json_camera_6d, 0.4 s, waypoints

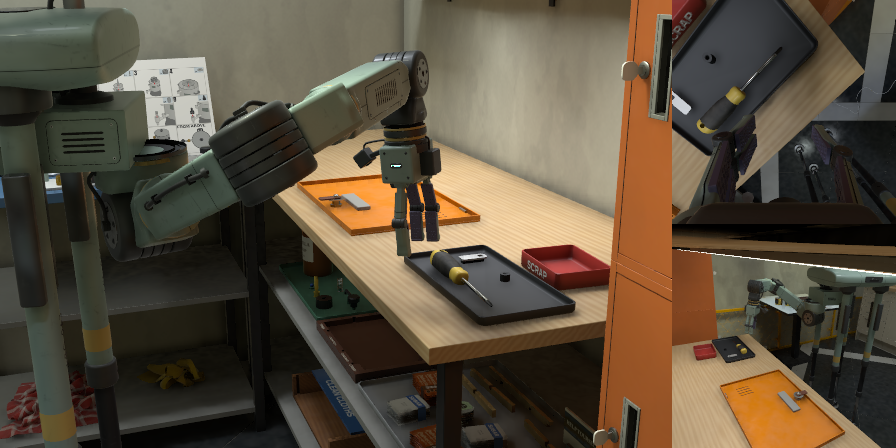R 119 22 1251, 11 97 23, -47 25 -85, 71. Base. Camera 482, -2 -96 -29
{"arm": {"position": [0.119, 0.022, 1.251], "rotation": [0.876, 0.017, -0.481, -0.470, 0.254, -0.846], "gripper": 0.071}, "base": [0.000, 0.000, 0.000]}

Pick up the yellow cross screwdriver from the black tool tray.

{"arm": {"position": [0.159, 0.001, 1.317], "rotation": [0.490, 0.032, -0.871, -0.863, 0.161, -0.479], "gripper": 0.046}, "base": [0.000, 0.000, 0.000]}
